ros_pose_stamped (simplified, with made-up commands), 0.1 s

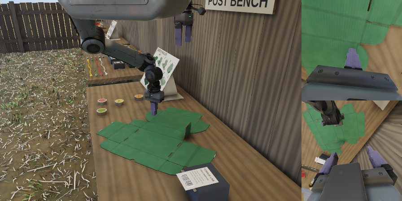R 505 35 426, 0 0 -100, 100 -5 0, 94. L 438 158 56, 0 0 -100, 6 100 0, 0. Base. Camera -537 -361 611, 80 44 -40, 48 -88 -2
right_pose: {position: {x: 0.5051, y: 0.0345, z: 0.4264}, orientation: {x: -0.726, y: -0.688, z: -0.001, w: 0.001}}
right_gripper: {position: 0.0940}
left_pose: {position: {x: 0.4383, y: 0.1577, z: 0.0559}, orientation: {x: -0.029, y: -1.000, z: -0.001, w: 0.002}}
left_gripper: {position: 0.0000}
base: {forward: 0.0000, left: 0.0000, turn_left: 0.000}

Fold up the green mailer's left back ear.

right_pose: {position: {x: 0.5050, y: 0.0345, z: 0.4262}, orientation: {x: -0.726, y: -0.688, z: -0.001, w: 0.001}}
left_pose: {position: {x: 0.4586, y: 0.2023, z: 0.0519}, orientation: {x: -0.028, y: -1.000, z: -0.001, w: 0.001}}
base: {forward: -0.0001, left: 0.0000, turn_left: 0.000}
